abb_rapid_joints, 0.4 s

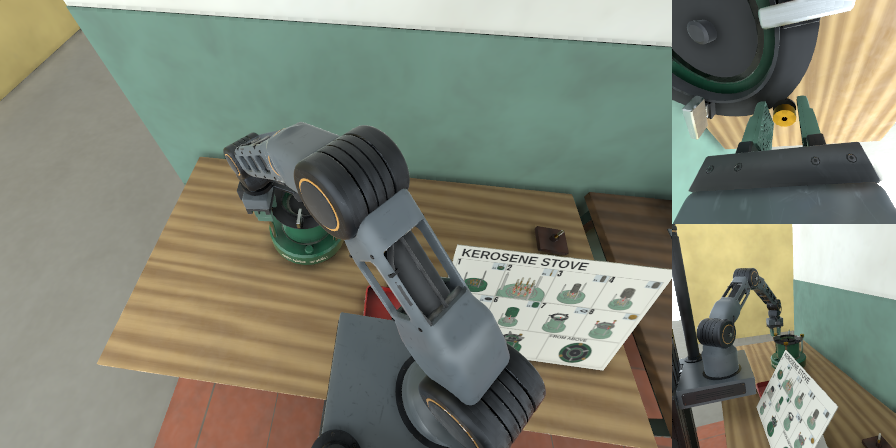R joints -50 47 81 0 52 134, 405 415 189, 0 -1 -100, -99 -11 0, 32. Torso joints 587. Base. Head 9 58. Camera 8 178 820, 52 8 -85, 16 -99 0
MoveAbsJ [-50.4,47.2,81.1,-0.3,51.9,134.2], vmax, fine, tool0;
g_MoveTo 32.0;
Set_torso [587.4];
Set_base [0.0,0.0,0.0];
Set_head [9.2,58.4];

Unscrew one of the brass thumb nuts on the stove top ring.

MoveAbsJ [-50.3,47.2,81.2,-0.2,51.9,156.2], vmax, fine, tool0;
g_MoveTo 0.0;
